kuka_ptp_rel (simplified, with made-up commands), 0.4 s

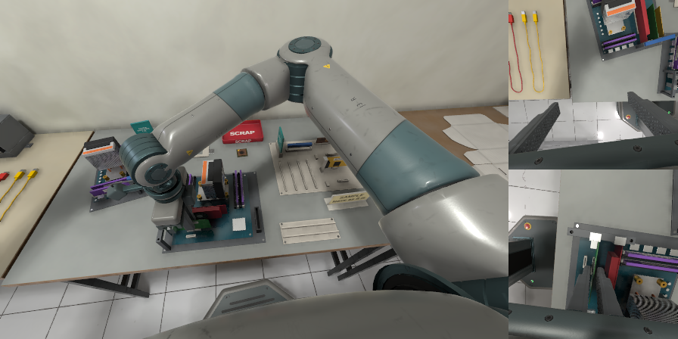R joints 94 -2 -99 117 -91 80 35, 366 116 66, 0 0 -100, 99 -10 0, 12. L joints -3 116 14 114 -62 89 -151, 426 492 306, 0 0 -100, 3 -100 0, 128. Torso joints 627. Base. Head -12 52. Camera 128 -12 565, 60 -13 -79, -20 -98 0

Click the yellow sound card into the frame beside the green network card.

R: PTP_REL {A1 4.82, A2 3.06, A3 5.67, A4 1.77, A5 6.85, A6 2.90, A7 -1.65}
